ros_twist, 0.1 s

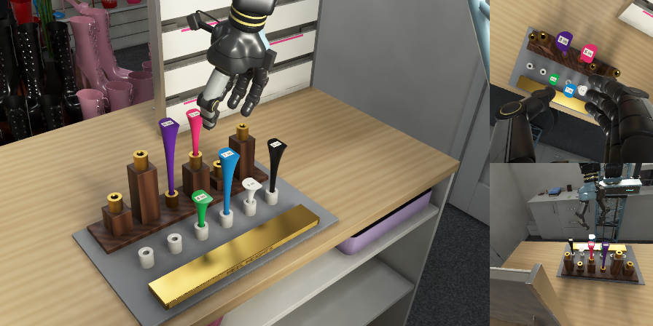R 768 -54 283, 24 10 -97, 49 -87 3, 57, tips 0 -42 176, 30 38 178, 0 39 178, -30 39 178. Camera 34 353 736, 70 -44 -57, -51 -86 3

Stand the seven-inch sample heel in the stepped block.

twist: {linear: {x: -0.034, y: -0.007, z: -0.016}, angular: {x: -0.38, y: -0.15, z: 0.84}}
gripper: {position: 0.058}
thumb: {thumb_x: 0.000, thumb_y: 0.000, thumb_z: 0.000}
index: {index_x: 0.000, index_y: 0.000, index_z: 0.000}
middle: {middle_x: 0.000, middle_y: 0.000, middle_z: 0.000}
ring: {ring_x: 0.000, ring_y: 0.000, ring_z: 0.000}
